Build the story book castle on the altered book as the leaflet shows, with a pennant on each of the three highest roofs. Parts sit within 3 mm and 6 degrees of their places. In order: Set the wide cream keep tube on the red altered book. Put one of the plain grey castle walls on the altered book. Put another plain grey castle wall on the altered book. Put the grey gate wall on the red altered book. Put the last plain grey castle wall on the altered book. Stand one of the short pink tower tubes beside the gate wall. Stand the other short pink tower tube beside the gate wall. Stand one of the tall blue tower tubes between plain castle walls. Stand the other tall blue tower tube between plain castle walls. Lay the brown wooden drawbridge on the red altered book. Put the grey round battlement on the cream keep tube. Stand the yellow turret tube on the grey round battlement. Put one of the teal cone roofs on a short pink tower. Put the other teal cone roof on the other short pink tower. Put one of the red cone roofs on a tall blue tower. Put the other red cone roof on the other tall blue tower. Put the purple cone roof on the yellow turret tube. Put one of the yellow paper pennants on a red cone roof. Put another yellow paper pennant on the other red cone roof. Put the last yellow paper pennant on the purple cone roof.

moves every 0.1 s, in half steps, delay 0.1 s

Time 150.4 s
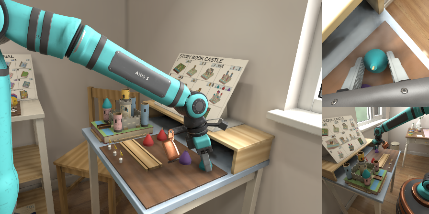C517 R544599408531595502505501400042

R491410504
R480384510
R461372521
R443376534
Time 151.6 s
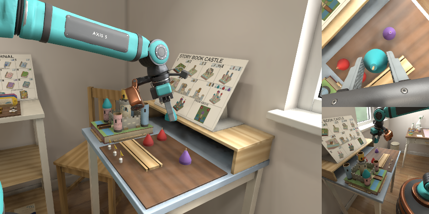C517 R507563431531595502505500400042

R373500577
R374500579
R374500579
R372500580
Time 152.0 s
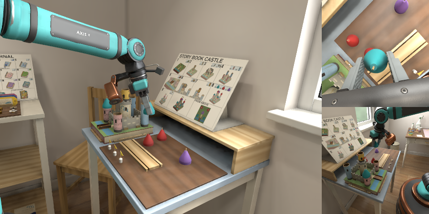C517 R487563444532595502505500400042

R371502578503498501500
R373504577
R384514572
R397524563
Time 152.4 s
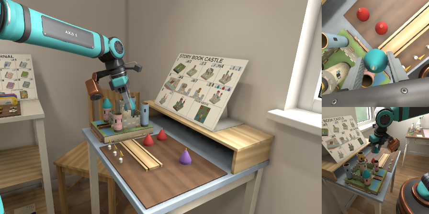C517 R467564457532595502505501400042

R428536544
R459538525
R482530509
hold
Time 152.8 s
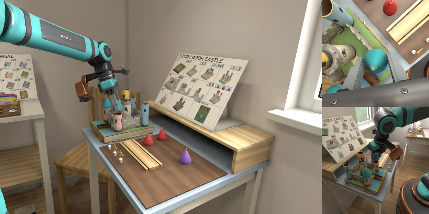C517 R458569463532595502506501400042

R497504499501500502500
hold
hold
R500502500
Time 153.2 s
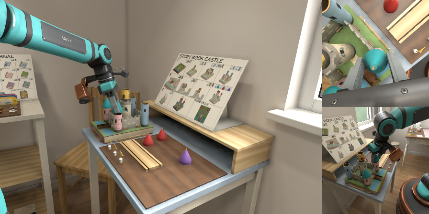C517 R457570463531595503506501400042

R500504500
R500510500
R499512498
R497514499
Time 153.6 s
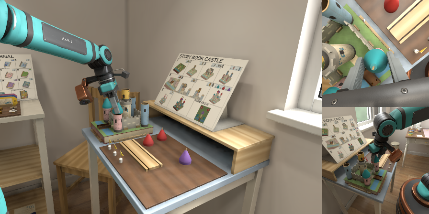C517 R458572463531595503506501400042

R496514497
R497514499
R499514498
R499512498
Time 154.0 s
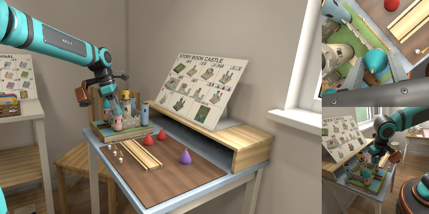C517 R457574463531595503506501400043

hold
hold
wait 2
R499498498500500500510
hold
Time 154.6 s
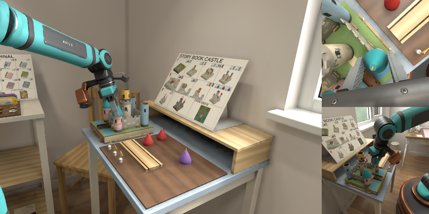C517 R457575463531595503506501400043

hold
hold
R499494498
R499480498
R499458498
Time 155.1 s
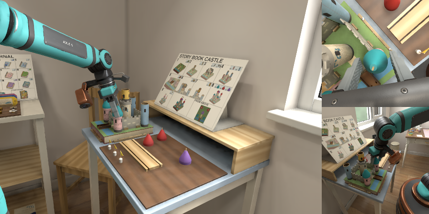C517 R458575463531595503506501400053

R502426495499500503500
R513406489500500504500
R541408480499500512500
R571430468499500516500
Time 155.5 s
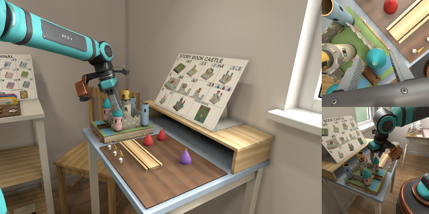C517 R459563463529596503506501400053

R597464457498500519500
R610494451498500519505
R610522451496500520500
R604546454497500521500
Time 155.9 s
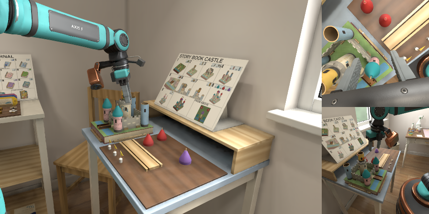C517 R474558456518598502506501400058

R590574461497500521500
R570594466498500519500
R546602475497500517500
R526596485498500514500
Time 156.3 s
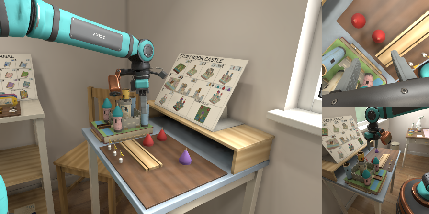C517 R488570450506600501506501400058

R512576492498502510500
R505554496
R500530496499500503500
hold
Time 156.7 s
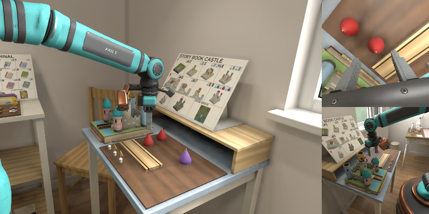C517 R491582449500600500506500400058

hold
hold
hold
R499512498
R497530499
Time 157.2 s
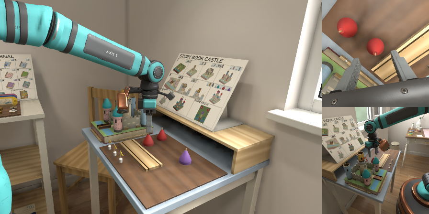C517 R491584449500600500506500400058

R497552499
R498564501
R499564498
R499556498
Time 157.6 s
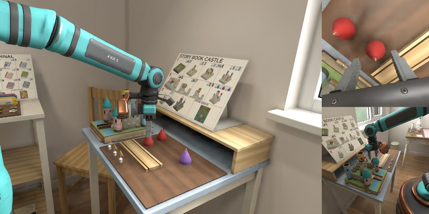C517 R491592449500600500506500400058

R499542498
R499530498
hold
hold
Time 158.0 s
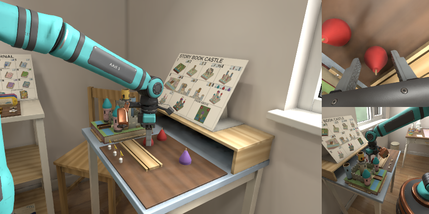C517 R491600449500600500506500400058

hold
R497498499502500499497
hold
R499498498500500500497
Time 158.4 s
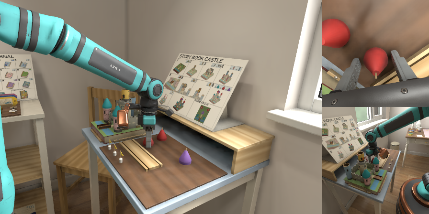C517 R491600449500600500506500400055

R499498498
R499498498500500500497
hold
R499496498500500500497
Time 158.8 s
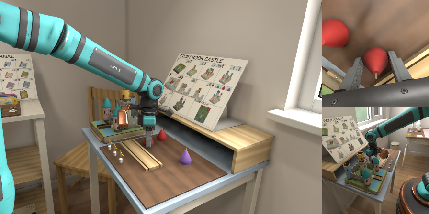C517 R491600449500600500506500400049

hold
R499498498500500500497
hold
R497498499500500500497
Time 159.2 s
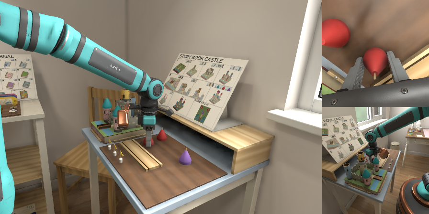C517 R491600449500600500506500400043

hold
hold
hold
R499478498
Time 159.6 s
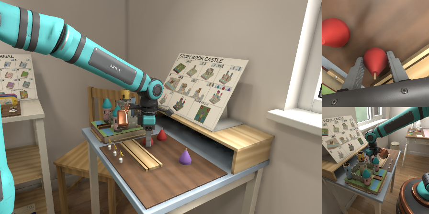C517 R491600449500600500506500400043

R499454498
R498418501
R497392504502502499500
R493372512
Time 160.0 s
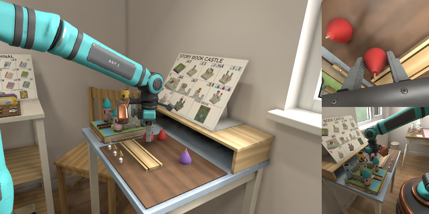C517 R491590449500600500506500400043

R488364521
R483366535
R479372548
R472382565
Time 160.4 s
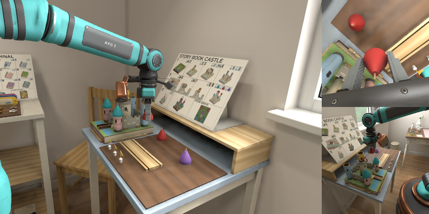C517 R489568454500600501505501400043

R463394580
R458412596
R452430608503498501500
R450450617
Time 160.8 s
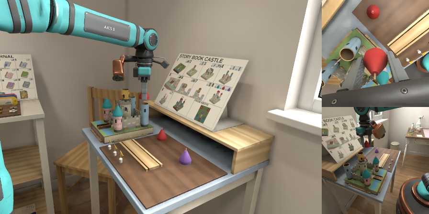C517 R483553469500600500505500400043

R447466624
R445482629
R445494629
R446510626
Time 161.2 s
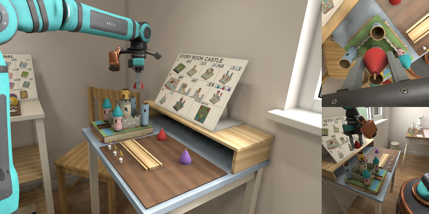C517 R474548490500600501506501400043

R449530618
R458554596503500501500
R469572569
R481572538
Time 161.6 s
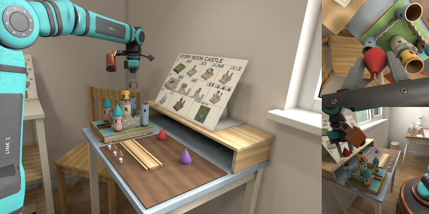C517 R467555507500600501506501400043

R490558516
R495534504
hold
hold
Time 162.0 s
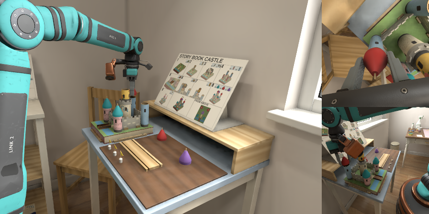C517 R466563509500600502506502400043

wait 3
R498496496
hold
hold
R498500496
R498504496
R498508496
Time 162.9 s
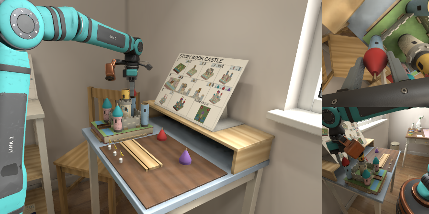C517 R466564509500600502506502400043

R498510496
R498512496
R499514498
R499514498
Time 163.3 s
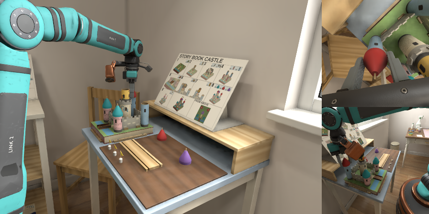C517 R466566509500600502506502400043

R499512498
R498508496
R498502496
hold
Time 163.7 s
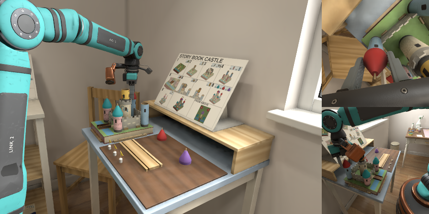C517 R466568509500600502506502400043

hold
R499498498
R499496498500500500510
hold
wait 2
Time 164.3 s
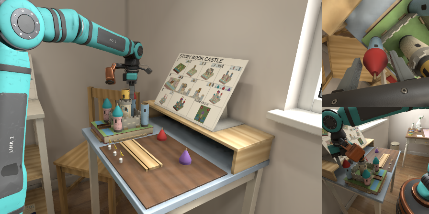C517 R466568509500600502506502400053

R498494496
R498476496
R500452496
R503418492
R512394483500498500500
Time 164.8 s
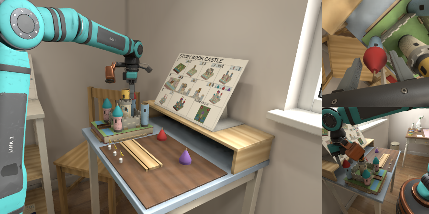C517 R466564509500600502506502400053

R531394458500496500500
R554410432500494500500
R575442408500492500500
R585468396497492499505
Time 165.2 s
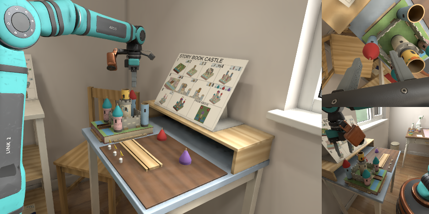C517 R472548502499600502508502400053

R590494392497492499500
R590512392497492499500
R587528391499492498500
R584544395499492498500
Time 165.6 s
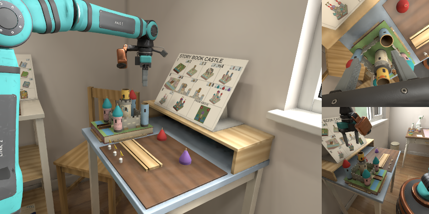C517 R486547485499600501513502401058

R579564402499492498500
R571582412497492499500
R558604427497492499500
R545618442496492497500
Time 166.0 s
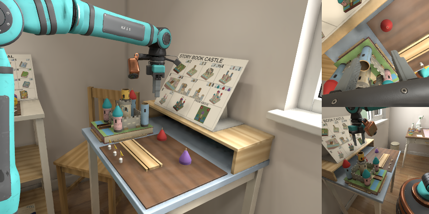C517 R499557469499600501518501402058

R532620460499492498500
R520612473499494498500
R510588484
R503564492499498498500
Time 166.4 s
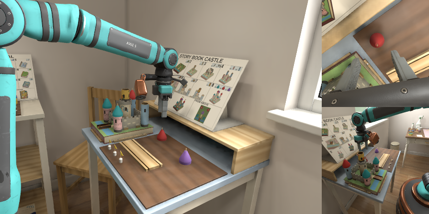C517 R505577463500600501522501402058

R500534496
R499514498
hold
hold
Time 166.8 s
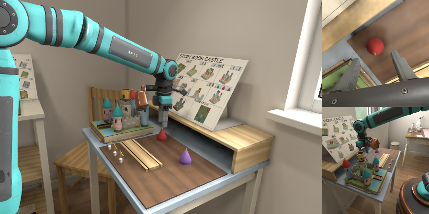C517 R505583462500600500523500403058

hold
R497514499
R497530499
R497552499
R499562498
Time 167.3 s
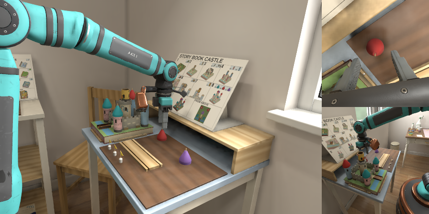C517 R505586462500600500523500403058

R499564498
R499556498
R499542498
R499530498
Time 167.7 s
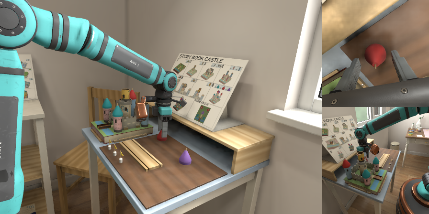C517 R505597462500600500523500403058

R499516498
hold
hold
R496498497500500500497
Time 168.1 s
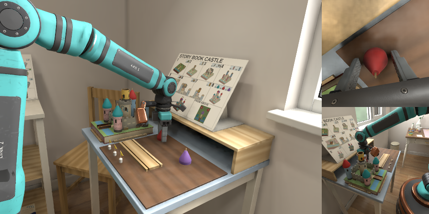C517 R505600462500600500523500403058

hold
R499498498500500500497
hold
R499498498500500500497
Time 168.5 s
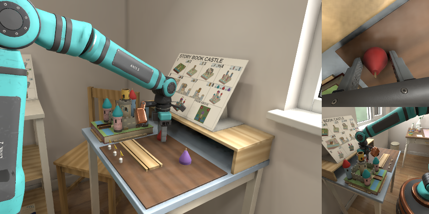C517 R505600462500600500523500403052

hold
R499496498500500500497
R499496498
R499496498500500500497
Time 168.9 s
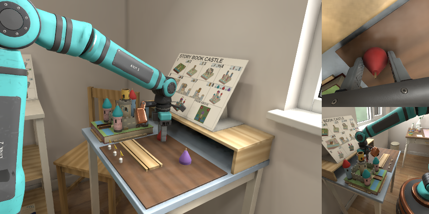C517 R505600462500600500523500403046

hold
R499498498500500500497
hold
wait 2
R499476498
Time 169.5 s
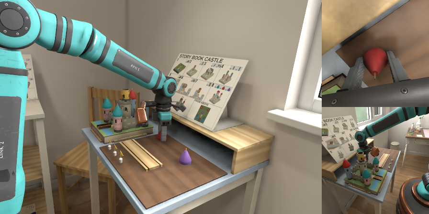C517 R505600463500600500523500403043

R499452498
R497412499502508499500
R494384501502514499500
R487364506502522499500
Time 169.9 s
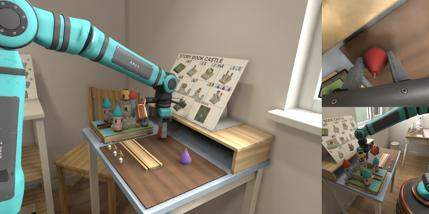C517 R505592463500600500521500402043

R480358514502524499500
R470362526501526502500
R456370537501526502500
R436392556503526501500
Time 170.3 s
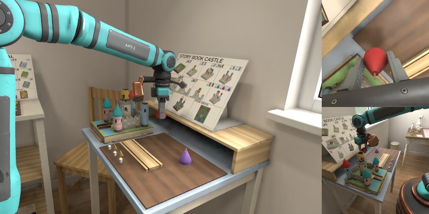C517 R502569465500600501507501400043

R420420568502526499500
R413464573502524499500
R420502568502520499500
R443530548501514502500
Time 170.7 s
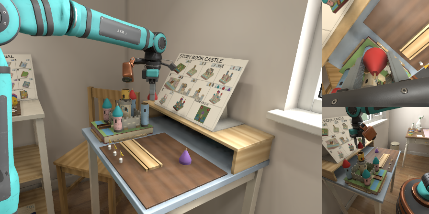C517 R490557476501600501493501400043

R468538526
R488528508
hold
hold
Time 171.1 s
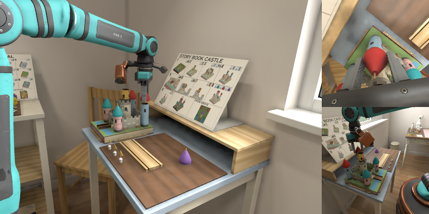C517 R484563481500600501488501401043

hold
R499498498
hold
R499500498
R500502500
R500506500
